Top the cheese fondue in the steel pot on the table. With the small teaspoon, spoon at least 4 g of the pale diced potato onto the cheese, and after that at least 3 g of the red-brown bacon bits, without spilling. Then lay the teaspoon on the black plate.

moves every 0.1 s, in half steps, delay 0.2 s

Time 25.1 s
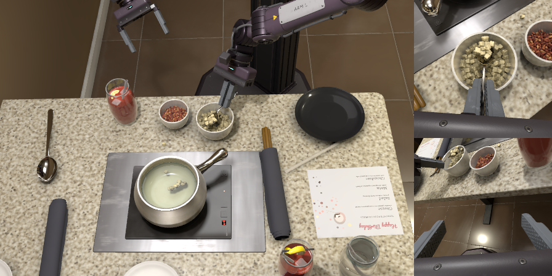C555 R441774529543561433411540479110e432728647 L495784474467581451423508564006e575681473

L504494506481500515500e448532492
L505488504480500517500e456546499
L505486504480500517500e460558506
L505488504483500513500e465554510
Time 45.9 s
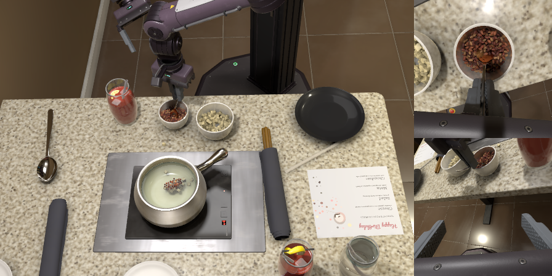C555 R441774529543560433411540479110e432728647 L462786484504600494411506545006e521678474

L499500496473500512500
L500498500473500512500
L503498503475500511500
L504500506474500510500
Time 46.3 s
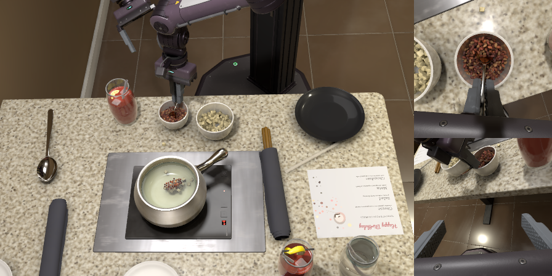C555 R441774529543560433411540479110e432728647 L462787483494596473410507543006e521679474

L506500508474500510500
L505498510474500510500
L508498513474500510500
L510498516475500511500
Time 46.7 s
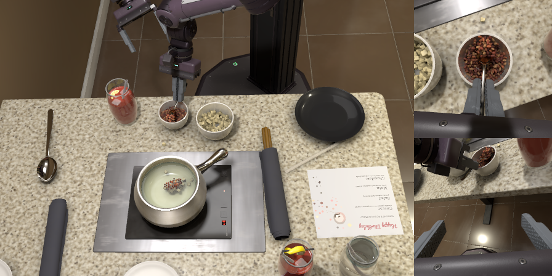C555 R441774529543560433411540479110e432728647 L462787484487588455409508542006e518681476

L509496518475500511500
L506494514474500510500
L505494510474500510500e460530533
L505494512475500511500e435508553
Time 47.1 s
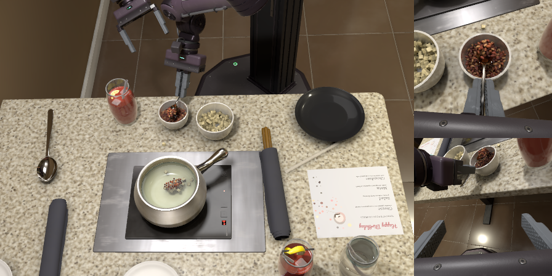C555 R441774529543560433411540479110e432728647 L464787487480578441409508540006e512686480

L503492509475500511500e395470584
L501486503475500511500e383450612
L500484494481498507500e423462584
L502490494491498503500e471488539
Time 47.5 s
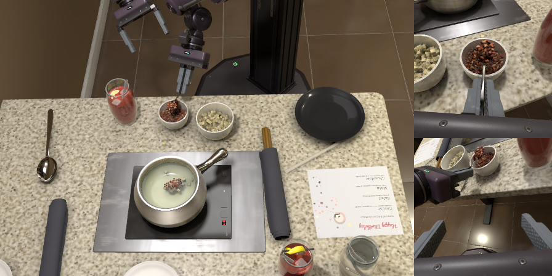C555 R441774529543560433411540479110e432728647 L464786489473562427409507540006e497687493

L506498496
hold
L503498499
hold
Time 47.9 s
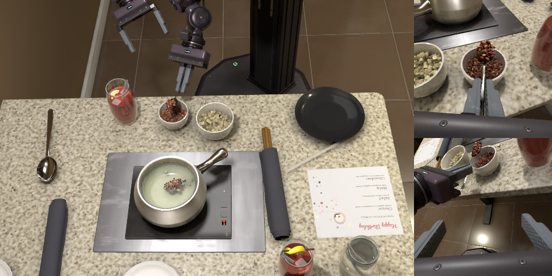C555 R441774530543560433411540479110e432728647 L464784488472557422408507539006e487682504

hold
hold
L504498501500502500500
L504498499502506501500
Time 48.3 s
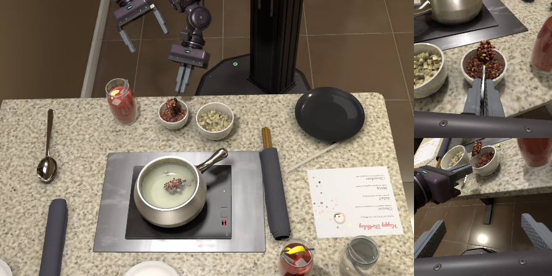C555 R441774530543560433411540479110e432728647 L464784488472557423408507539006e487682504

L507496498503510499500
L508494496503512499500e514488475
L508492494504514499500
L510488495504514499500e520474462
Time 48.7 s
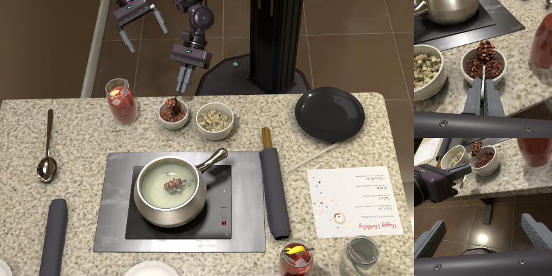C555 R441774530543560433411540479110e432728647 L464784488468558425410508544006e488681503

L509484492503512499500e524478466
L507482490503510499500e525474468
L505478485502508501500e523468467
L505472478502504501500e525462468
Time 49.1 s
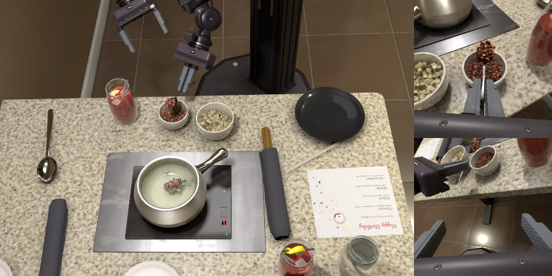C555 R441774529543560433411540479110e432728647 L466781486462560430415507552006e492677496

L505470472e526460471
L504470468e530460472
L505470464e538462468
L506470462500502500500e543462465
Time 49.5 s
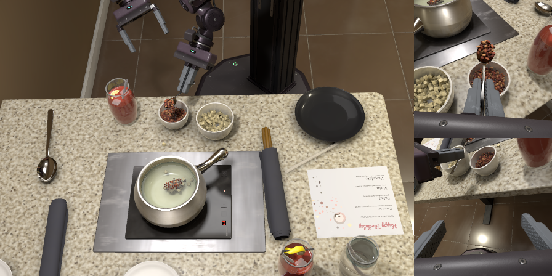C555 R441774529543560433411540479110e432728647 L466775481460561432417507555006e498669489

L504474461e552470462
L505480459e558478462
L505486458e560484464
L505490458e565490466
